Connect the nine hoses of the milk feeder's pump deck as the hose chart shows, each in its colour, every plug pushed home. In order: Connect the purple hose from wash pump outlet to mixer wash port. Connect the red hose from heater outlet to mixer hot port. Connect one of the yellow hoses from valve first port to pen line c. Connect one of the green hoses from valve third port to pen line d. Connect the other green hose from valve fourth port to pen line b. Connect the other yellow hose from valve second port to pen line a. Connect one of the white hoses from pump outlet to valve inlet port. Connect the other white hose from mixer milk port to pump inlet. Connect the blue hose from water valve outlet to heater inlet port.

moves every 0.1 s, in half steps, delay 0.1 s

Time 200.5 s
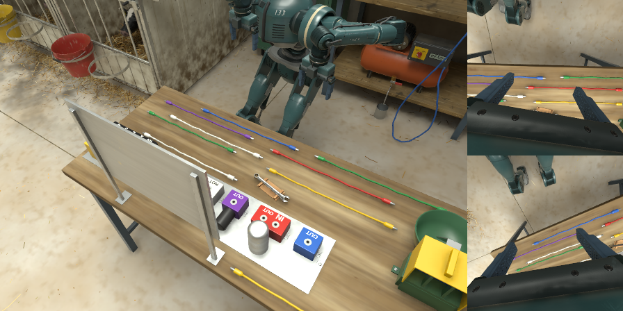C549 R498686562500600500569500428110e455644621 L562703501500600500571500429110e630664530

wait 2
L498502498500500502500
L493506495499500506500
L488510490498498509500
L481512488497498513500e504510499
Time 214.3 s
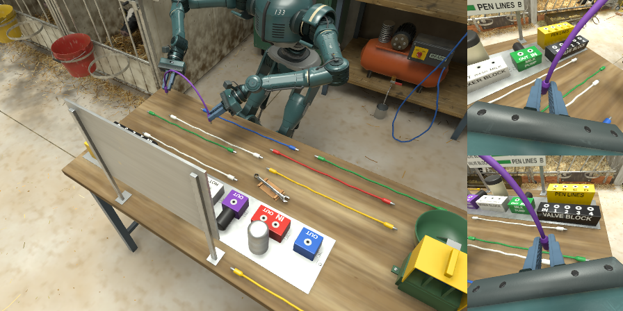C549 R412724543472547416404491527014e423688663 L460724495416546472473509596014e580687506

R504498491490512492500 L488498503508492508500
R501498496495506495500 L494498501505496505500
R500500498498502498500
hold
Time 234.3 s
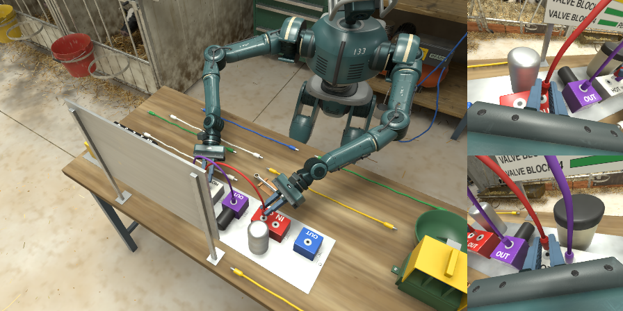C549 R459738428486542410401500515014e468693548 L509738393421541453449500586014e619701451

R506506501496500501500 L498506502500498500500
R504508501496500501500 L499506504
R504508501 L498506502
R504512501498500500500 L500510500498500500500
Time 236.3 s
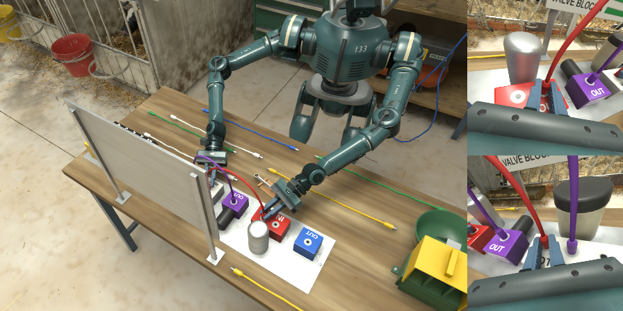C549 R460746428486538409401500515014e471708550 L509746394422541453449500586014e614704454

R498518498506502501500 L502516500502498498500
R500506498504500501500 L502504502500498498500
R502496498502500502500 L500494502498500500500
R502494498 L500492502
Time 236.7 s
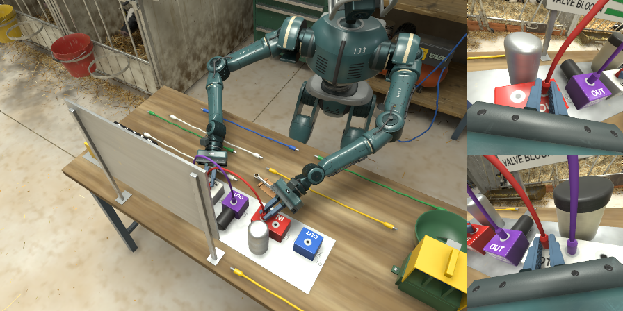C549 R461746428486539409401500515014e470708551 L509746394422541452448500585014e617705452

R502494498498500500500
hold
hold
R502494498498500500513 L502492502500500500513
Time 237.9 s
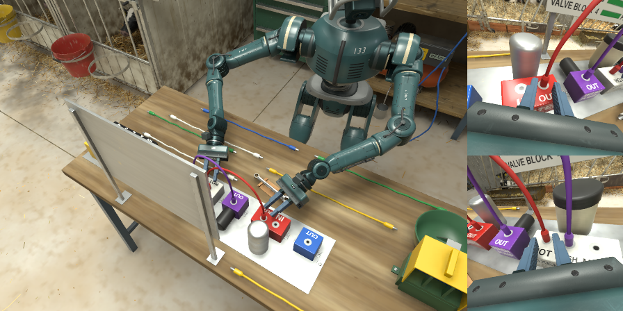C549 R462743435486538409401500516027e469708557 L515744398422541452448500585027e625707450

R521476579507496503500 L582476539504504483500e589454474
R531480565513492505500 L583484531505508476500e571438478
R537494537523488509500 L573498515504512471500e550428485
R541504511527486510500 L560506501501516469500
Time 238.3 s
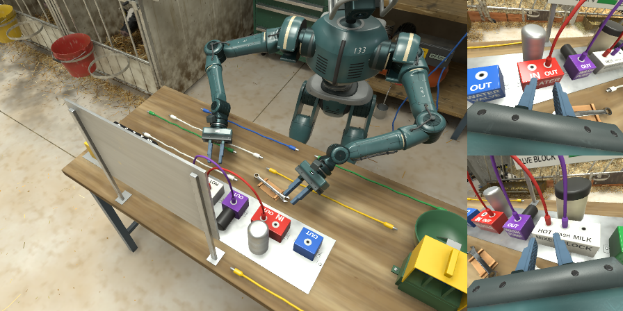C549 R467738451488545411401496512030e467701572 L533739406427553457451504587030e644699445

R543508499529484512500 L554510492499518469500
R543508499531482512500 L553510490499518469500
R543506499529484512500 L554508492499518469500
R543506499529484512500e499484459 L556506492499518467500
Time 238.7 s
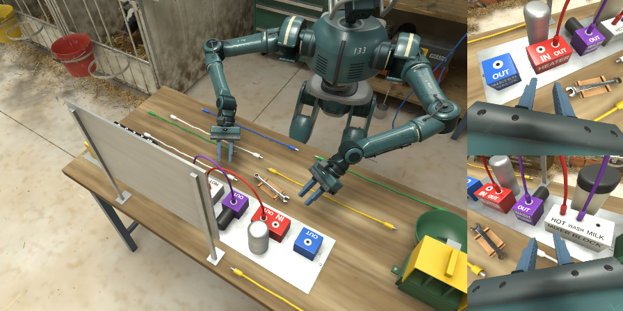C549 R478740451493564424401484496030e466696566 L546740404437570466467515593030e651685444

R541508499529484512500 L554506492499518469500
R539506500529484512500 L554506492499518469500
R541506501531484512500 L554506492499518469500
R541506501531484512500 L553504490499518469500
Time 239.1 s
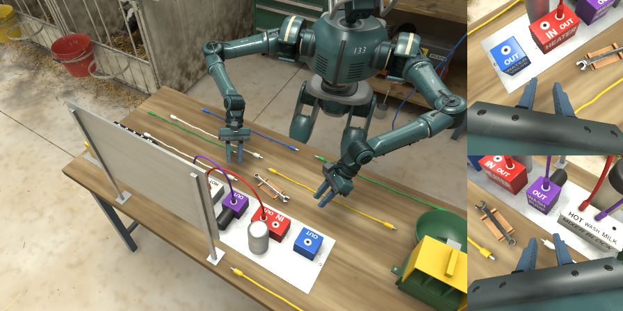C549 R485741451495578437404479481030e467694559 L556741403449582473482521596030e653682444

R539506502529484512500 L553506490499518469500
R539504502529484512500 L554506492499518469500
R539504502529484512500 L556504492499516469500
R539504502529484512500 L557504490499516469500
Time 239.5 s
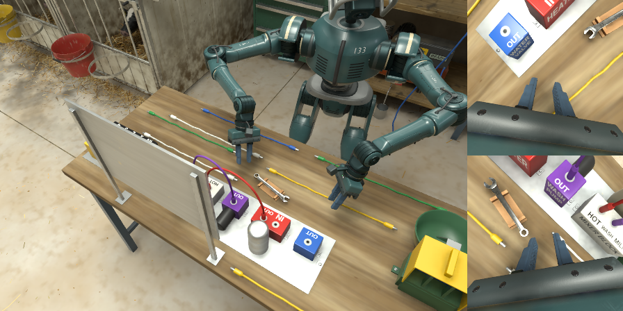C549 R495743452494590458411476462030e470691544 L570742401468592479502523597030e654679444

R539504502529484512500 L557504490497518470500
R539502502529484512500 L555502490497518470500
R537502502529486512500 L555502488499516469500e495482503
R537502502529484512500 L555502490499516469500
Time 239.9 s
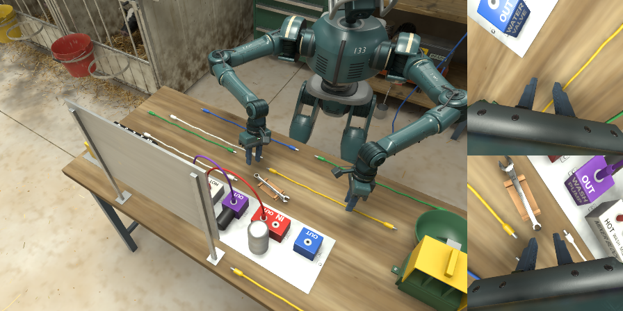C549 R504743452489597478418478447030e475688530 L582743399487597482520521596030e654676445

R537502502529484512500 L555502490499518469500
R539500502529484512500 L555502490499518469500
R540502504529484512500 L555500488497516470500
R537500502529484512500 L555500488497516470500
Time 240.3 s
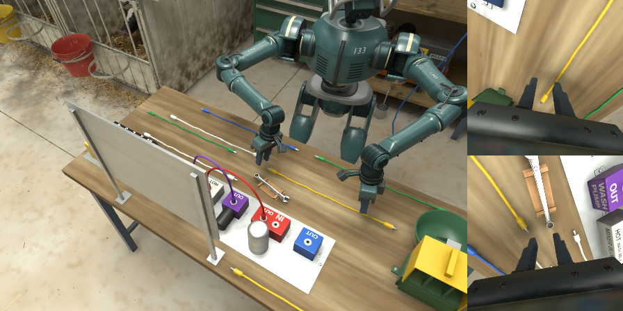C549 R512744453481598498428485433030e484686518 L595743397508598481537515592030e653674445

R537498502529484512500 L555500490499518469500
R537500502529484512500 L555500488499518469500
R533500501527486510500e555490451 L551500489498516474500
R531500501524488509500e549482463 L547500490499514476500
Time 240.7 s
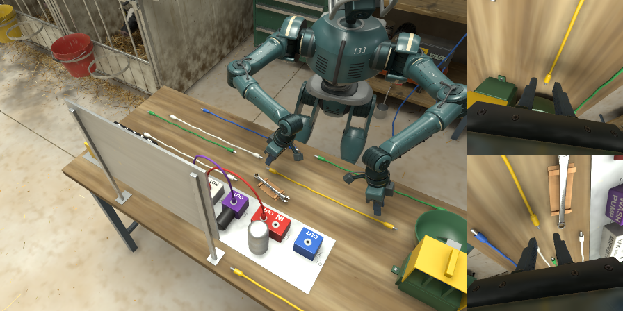C549 R520743453472594517437495423030e496685506 L606743395526594478551505586030e653672445

R523498501518490508500e543480470 L535500492500510482500
R516498500511492506500e530490479 L523500495499506486500
R508500500507496503500e513496493 L512498497
L504498499500502498500
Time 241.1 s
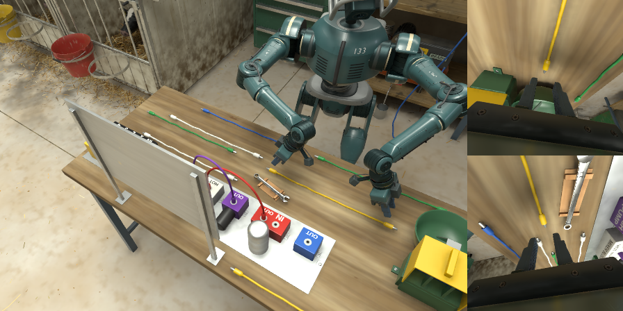C549 R524743454466591525442500419030e502682502 L612743394535591476556500583030e653672446

hold
hold
R494520501 L502522498500498500500
R491542504498498500500 L507542494
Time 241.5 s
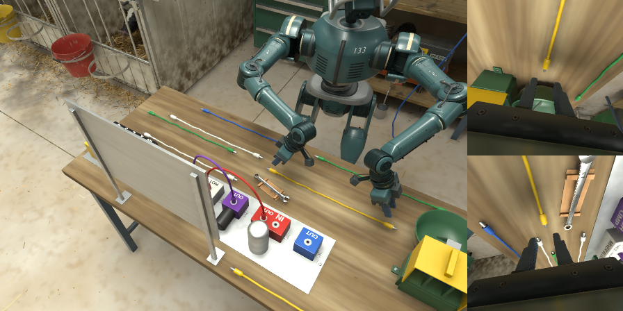C549 R524745454466591525442500419030e502683502 L612745393535591476556500583030e653673445

R489558506 L508556492500498500500
R492560508 L508560492500498500500
R495554505500498500500 L505554495
R496544501 L503544497
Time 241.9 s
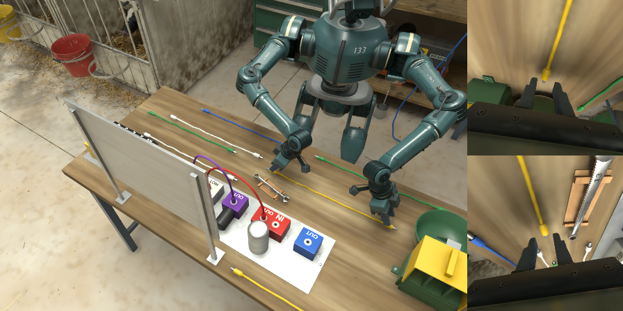C549 R522756455466591524443500418030e501687502 L614756392536591477555500584030e652678444

R500538500 L502538498
R500530500 L500530500
R500518500 L498518500
hold
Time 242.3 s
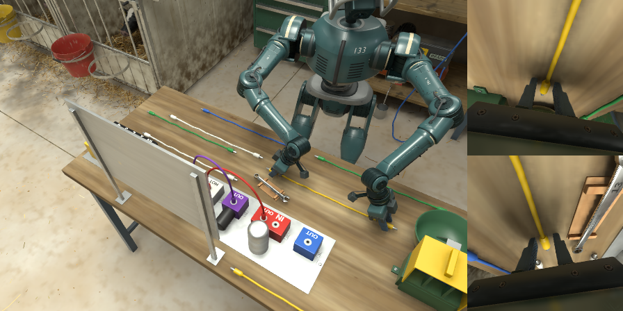C549 R522763455465591524443500418030e502692502 L614763392536591477555500584030e651683444

L500502500
hold
R500502500500500500470 L500502500500500500470
hold
hold
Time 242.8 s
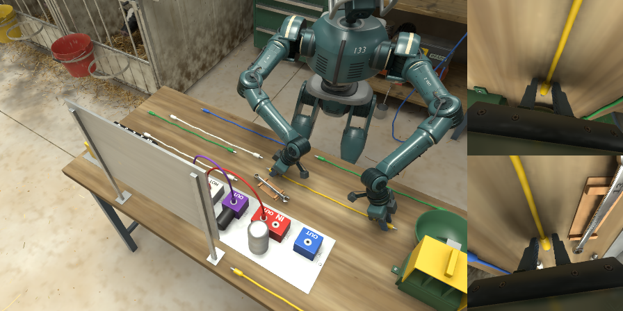C549 R522763455465591524443500418017e502692502 L614763392535591476555500583018e650683444

hold
hold
hold
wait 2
R498486498493500495500 L498486500502500508500
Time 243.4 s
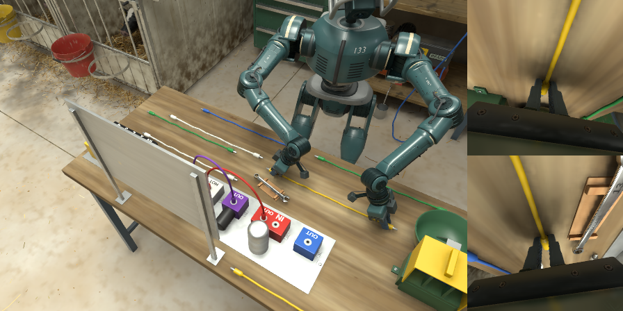C549 R522763455465591524443500418014e502692502 L614763392535591476555500583014e651683444

R498468498486502491500 L497468503502498518500
R500448500481502486500 L493450504500498529500
R498440502478502482500 L487442505499498535500
R493436504475502479500 L479438509500498537500e558468514
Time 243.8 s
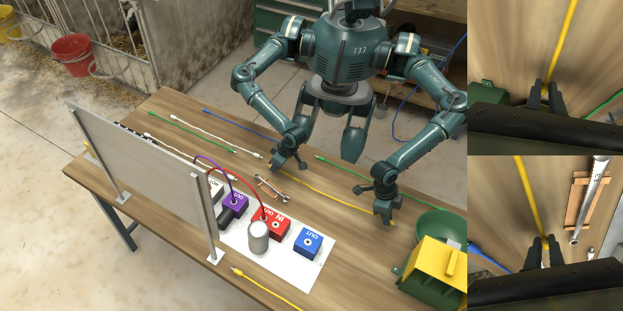C549 R521754455475596511442494419014e493686509 L613754392518596477553511584014e662678445

R486438509475504479500 L470438513502498536500e550478514
R480442513475506479500 L459442517502496538500e541488511
R477444515473506479500 L451448521502494538500
R471448519473506479500 L444450525502494536500
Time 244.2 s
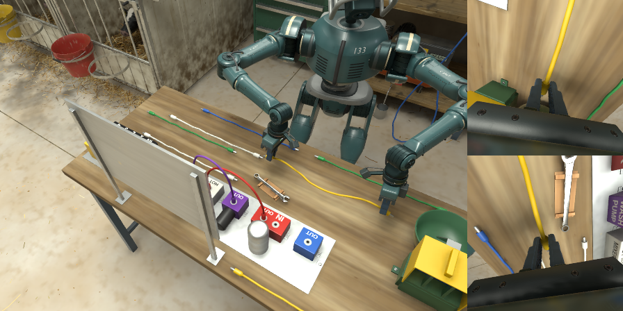C549 R518742457489599495438489422014e483683519 L606743395494597477547523585014e670674448

R467450519475508479500 L439452528504494536500
R465454520475508479500 L435456531504494538500
R466458522475508481500 L431460531504494536500
R464462522475510481500 L426462535506492536500
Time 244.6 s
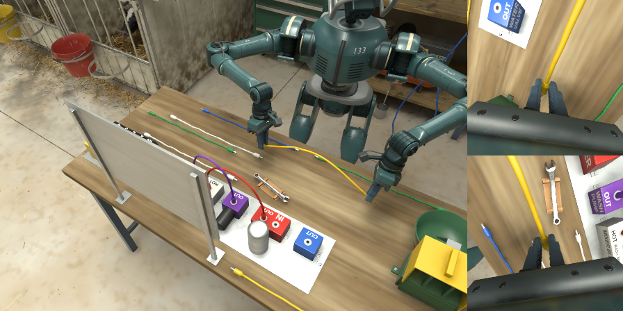C549 R510730462505596472431483430014e470682542 L590731402465591478533534588014e675674450

R462464523475512479500 L422464536508490535500e496498499
R460466523475512479500 L418468538508488535500
R462468521475512479500 L419470540510488535500
R463472520475512479500 L417476543510488535500
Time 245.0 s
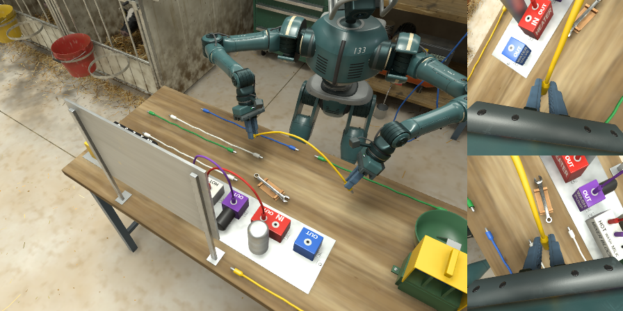C549 R502722467516587454422482440014e466685562 L572724410444580479516535592014e673675449

R465476518475512479500 L415476543512486534500
R467478516475512479500 L416478545513486532500e472500492
R470480513474512477500 L418482545513486532500e463496492
R474482510474514477500 L420486544513484532500e463502492
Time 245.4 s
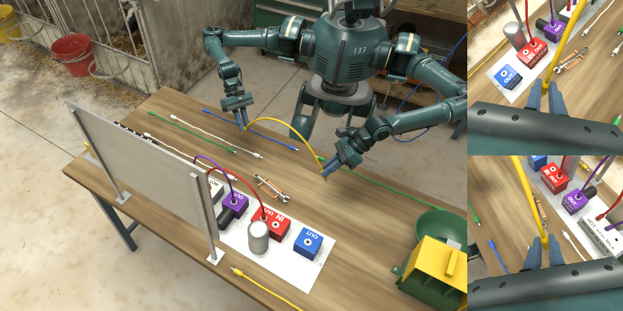C549 R494717471525573436414486451014e467687579 L553719420428566479498528596014e666675447

R475486508475514479500 L424488543515482530500
R480488504477512478500 L425490543519482529500
R486490501477512478500 L427492543519482529500
R489494498479512478500 L435492539518482527500
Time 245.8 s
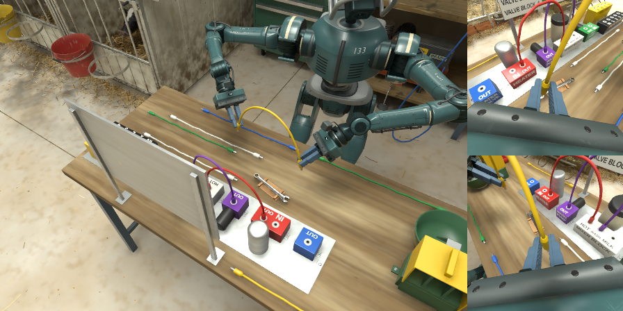C549 R490714472528558423409492460014e468688587 L538717428419553477483516597014e659678445

R493496497481512480500 L446492534517482523500
R497496497484508485500 L459496527514486517500
R497498497490506490500 L471498519509490512500e478530501
Re501500504 L485498507
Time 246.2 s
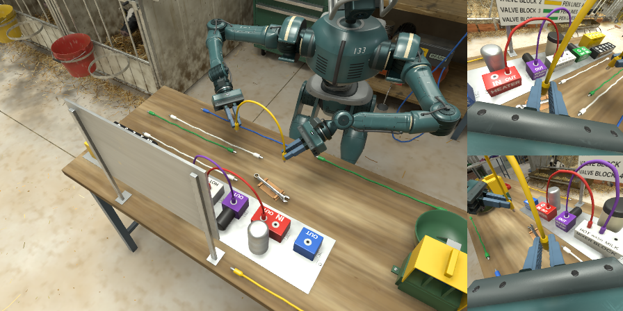C549 R489713471528542414405500469014e470687593 L527716435414543472470501595014e649691444

L496500501
hold
R500496500498500500500
hold
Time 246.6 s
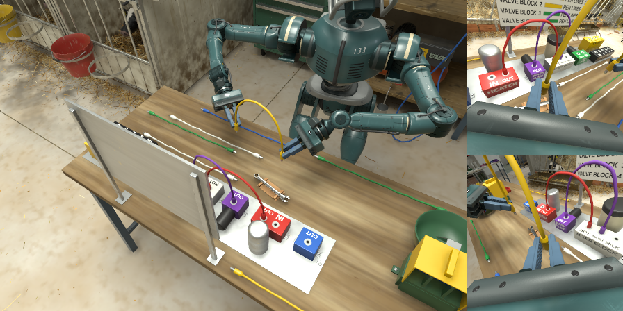C549 R489713471528541413405500469014e470688593 L526716435414542472469500595014e648691444

hold
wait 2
B500499500
B499497500
B499494501
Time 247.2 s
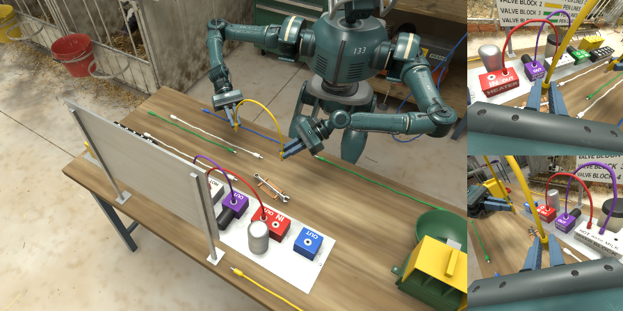C549 R488713471528541413405500469014e470688594 L526716435414542472469500595014e648691444

B498492502
B498490502
B498488502
B498486502
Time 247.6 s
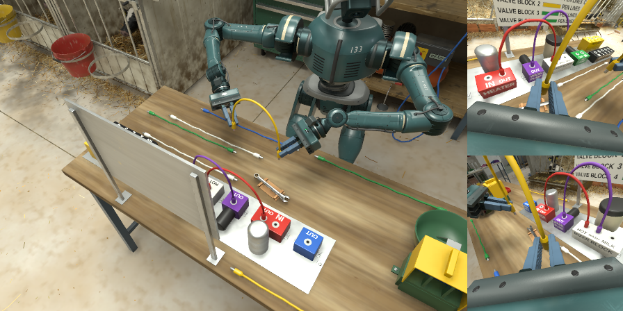C549 R485713473529541414405500469014e466688595 L523716438414542471469500595014e645691447

B497484503
B496481503
B496479503
B496478504
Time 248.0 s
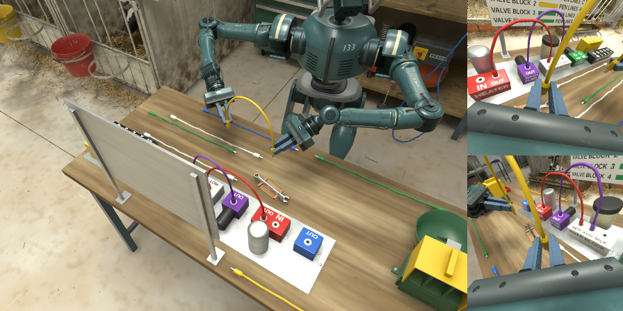C549 R480713476529541414405500468014e461688598 L518716441414542471468500595014e641691451

B495476504
R502500500 B495474504
B495472504
B494471505
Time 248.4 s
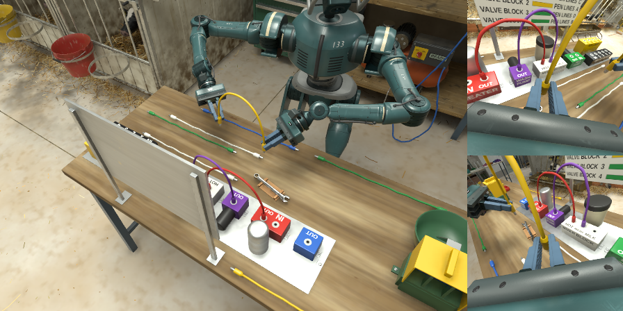C549 R471713482530541414406500467014e449688603 L509716447415542470467500594014e631691459

L500500500 B494470506
B494468506
B494466505
B493465505
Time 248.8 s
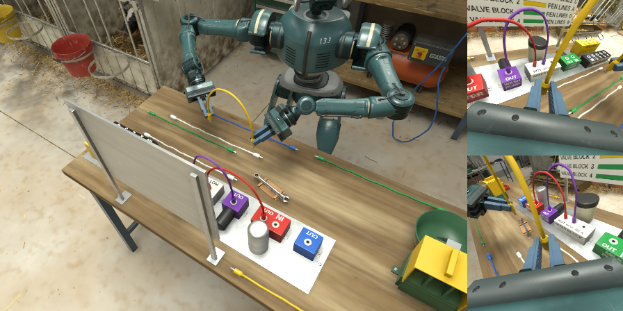C549 R460713488532541415406500465014e436688609 L499716454415542468465500594014e621691468

B493465506
B493464506
B493463506
B493462507
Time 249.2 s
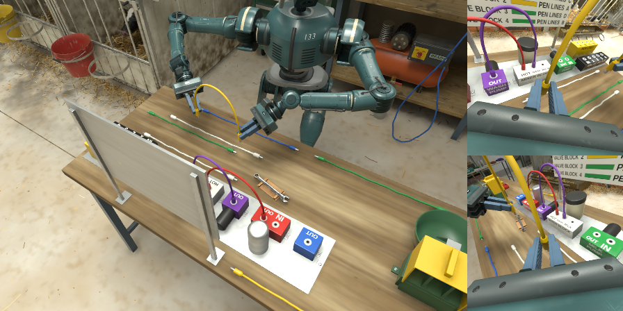C549 R448713494533541415407500463014e422688615 L488716461416542467463500593014e609691477

B493461507
B492461506
B492461506
B492460507
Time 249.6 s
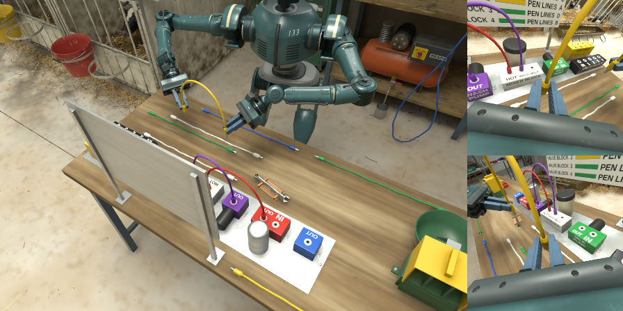C549 R436713500535541416408500462014e410688620 L477716468416542465462500592014e599691485

B493460507
B493460507
B493460507
R500500500 B492460506
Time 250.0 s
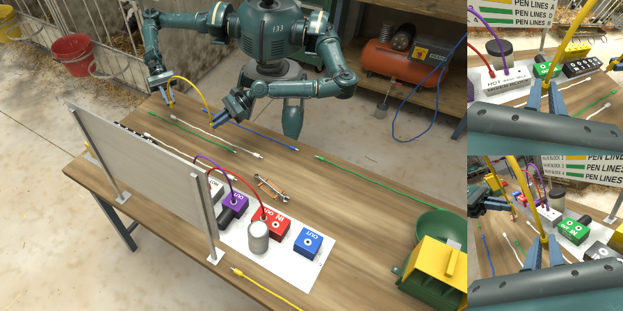C549 R423713507537541417408500460014e394688626 L464716475417542463460500591014e586691495

B492460506
B492461507
B493463507
B493463506
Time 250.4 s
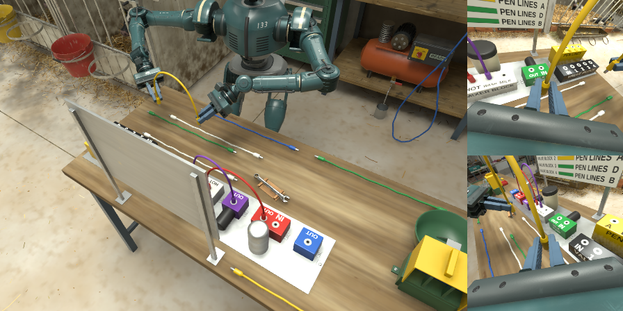C549 R408713514539541418409500458014e374688633 L449716483418542461457500591014e569691507

B493464506
B493465506
B494466505
B494467505
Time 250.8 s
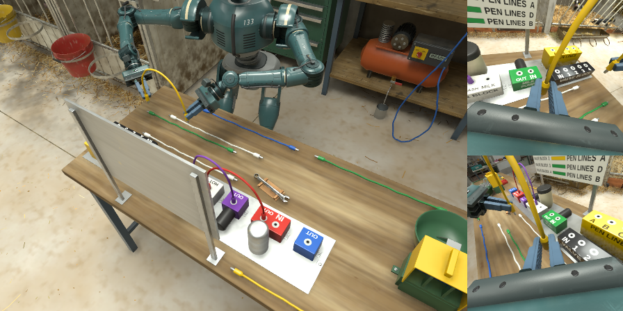C549 R395713520540541418410500456014e360688638 L437716490419542460456500590014e557691515

B494469505
B494470505
B495471505
B495473505
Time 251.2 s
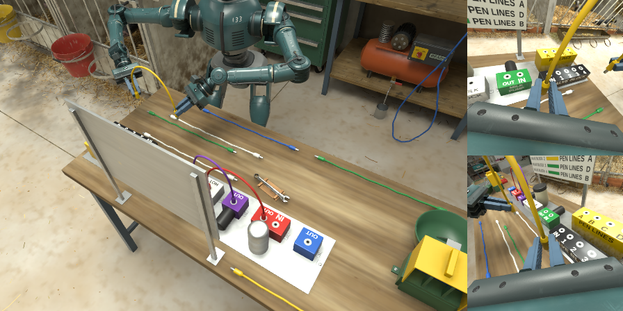C549 R384713524541541419411500455014e347688642 L427716495419542459455500589014e546691522

B495475504
B495476504
B496478504
B496480503
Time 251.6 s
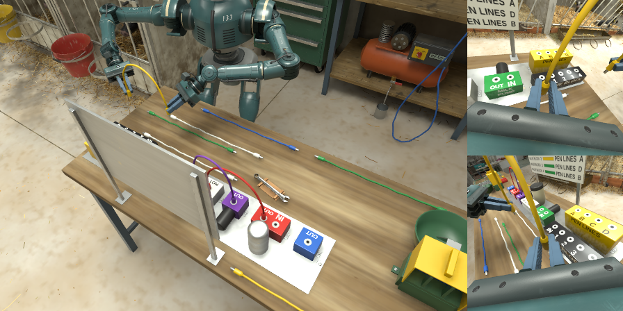C549 R377713527542541419411500454014e339688644 L420716498420542458454500589014e540691527

B497483503
B497485503
B497487502
B498489502
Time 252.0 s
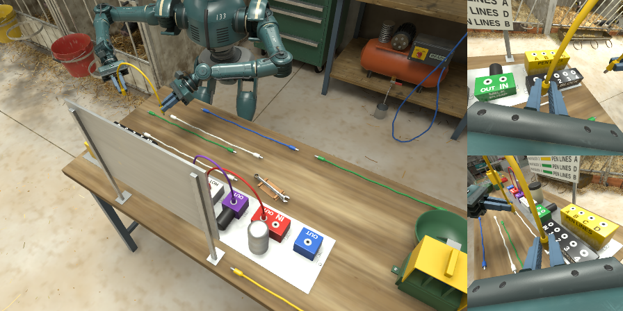C549 R371713529543541420412500453014e332688646 L414716501420542457453500588014e533691531

B498491502
B499493501
B499495500
hold
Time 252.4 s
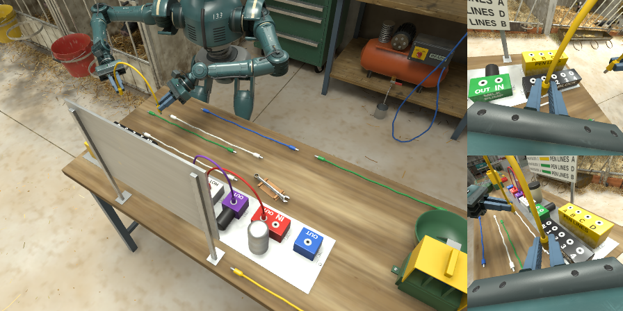C549 R368713531543541420412500453014e328688647 L411716502420542457452500588014e530691533

hold
hold
hold
hold
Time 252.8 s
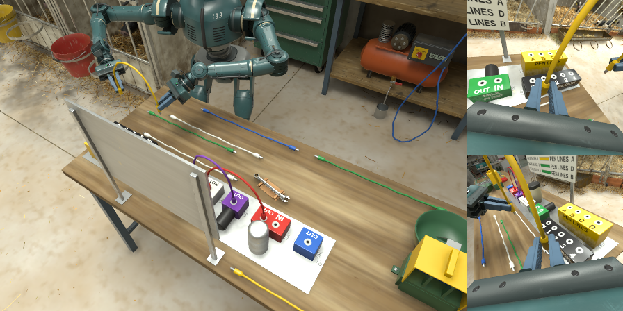C549 R368713531543541420412500453014e328688648 L411716502420542457452500588014e530691533

R486500483 L494500499
R471502461 L487500497
R455504442 L481502496
R446502430 L478502495
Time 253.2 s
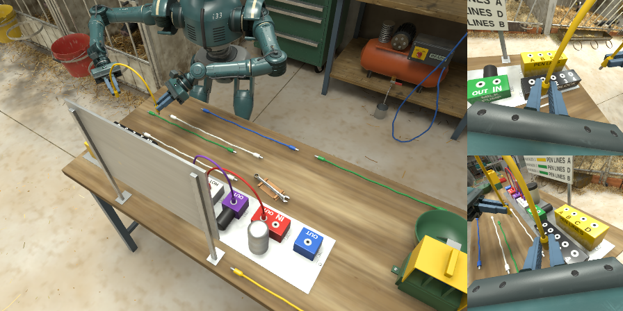C549 R362714523544541420412500452014e327689641 L409716502420542457452500588014e527692533

R440502423 L476502495
R440506423 L476502493500500502500
R446508420 L472508492
R453514416 L464520487
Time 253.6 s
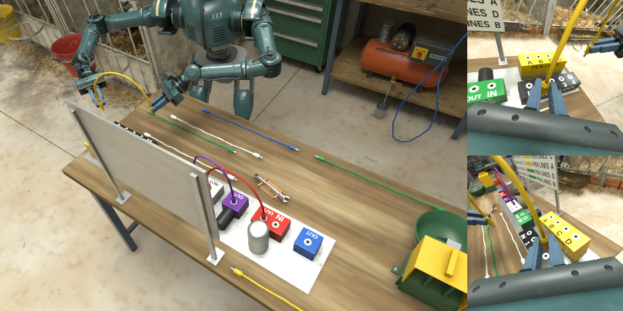C549 R349715506544541420412500452014e328692624 L403717500420542457452500588014e522693532

R475526413 L455542481
R497538419 L448560477e444532504
R509540430 L449562474498500502500e442532507
R514536444 L454556475
